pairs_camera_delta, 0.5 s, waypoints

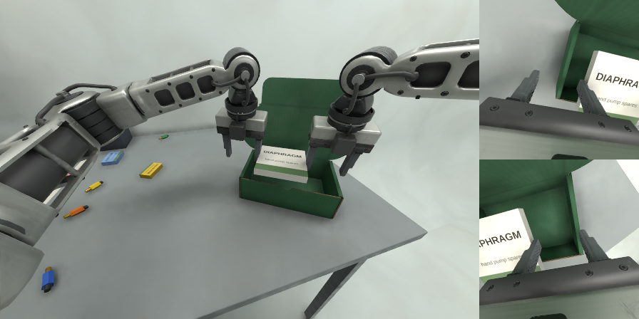R 208 19 387, 5 73 68, 96 16 -24, 68. L 8 -15 437, 3 73 68, 96 17 -22, 68. Base. Head 18 34. Camera 347, 0 -83 -55

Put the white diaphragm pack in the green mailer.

R: position x=+22 y=-1 z=+5 rotation rx=+0.2 ry=-0.4 rz=+0.3 grip=+2 | L: position x=+28 y=-1 z=+4 rotation rx=+0.2 ry=+0.9 rz=-0.5 grip=+2 | base forward=+0 left=+0 turn_left=+0.0
